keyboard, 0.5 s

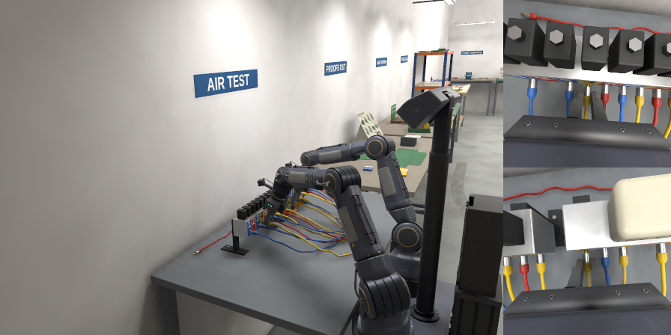R 169 639 1661, -31 94 17, 51 1 86, 13. L 41 639 1445, -35 91 21, 51 -1 86, 13. Base. Camera 746, -1 27 96, 100 4 0

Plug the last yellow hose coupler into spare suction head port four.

R> a9 w6 k7 j6 x13 L> a10 f1 w4 i9 l4 x13
